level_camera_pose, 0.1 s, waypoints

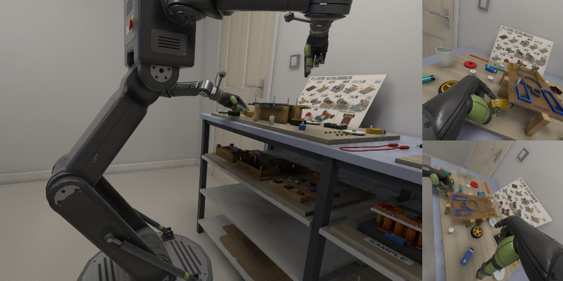R 350 -89 899, 0 100 0, 32 0 95, 72, tips 15 -12 123, 15 105 124, 6 43 74, -10 40 66, -21 38 60. L 174 79 1152, 72 58 -38, -52 9 -85, 8, tips 15 -31 124, 15 -62 125, 7 -45 62, -10 -43 55, -22 -42 50. Base. Camera 957, 1 20 98, 100 -6 0
R588478475500600500532500595072t500500500i500500500m500500500r500500500l500500500 L544520538572558462448509415008t500500500i500500500m500500500r500500500l500500500 B500500500

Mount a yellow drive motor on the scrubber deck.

R588478475499600500533501594072i500500501l501500500 L541517541572558462448510415000t502479493i503518493r500501500l501501501
